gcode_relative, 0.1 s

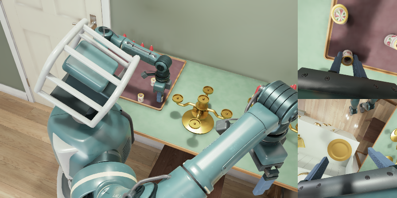R 372 -305 473, 0 0 -100, 0 100 0, 110. L 360 366 30, 0 0 -100, 51 86 0, 28. Base. Camera 58 -603 1040, 17 68 -71, 98 -20 4

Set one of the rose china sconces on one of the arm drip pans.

T2 G91 G1 X0.3 Y-0.5 Z6.9 A0.0 B0.0 C0.0 S23.1
